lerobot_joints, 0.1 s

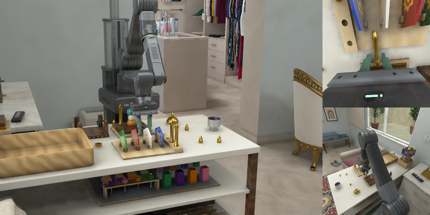R joints 9 54 86 0 34 -2, 580 -148 30, 10 -2 -99, -12 -99 0, 31. Torso joints 489. Base. Camera 2105 -822 564, -87 43 -25, 44 90 0
{"j1.pos": 8.9, "j2.pos": 54.2, "j3.pos": 86.0, "j4.pos": -0.1, "j5.pos": 33.6, "j6.pos": -1.7, "grip.pos": 28, "t1.pos": 489.5, "forward.pos": 0.0, "left.pos": 0.0, "turn_left.pos": 0.0}

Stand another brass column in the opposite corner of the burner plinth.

{"j1.pos": 9.0, "j2.pos": 55.4, "j3.pos": 85.9, "j4.pos": 0.0, "j5.pos": 32.5, "j6.pos": -2.3, "grip.pos": 28, "t1.pos": 489.5, "forward.pos": -0.1, "left.pos": 0.0, "turn_left.pos": 0.0}
